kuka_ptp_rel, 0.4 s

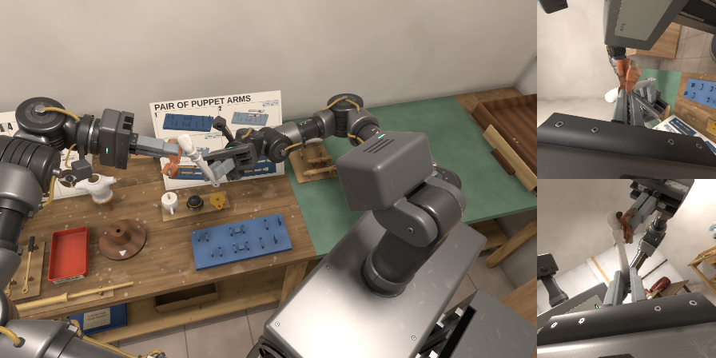R joints 71 33 -87 112 24 38 -61, 420 15 457, -33 81 48, 72 54 -43, 14. L joints 112 32 -101 84 1 84 1, 462 68 536, -66 -68 -31, 28 15 -95, 2. Torso joints 743. Base. Camera 49 292 1047, 38 -47 -80, -73 -68 5

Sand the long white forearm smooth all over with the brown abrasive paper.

R: GRIP(0.0)
L: PTP_REL {A1 -0.01, A2 0.20, A3 -0.32, A4 0.96, A5 0.01, A6 -0.76, A7 -0.32}
L: GRIP(0.0)
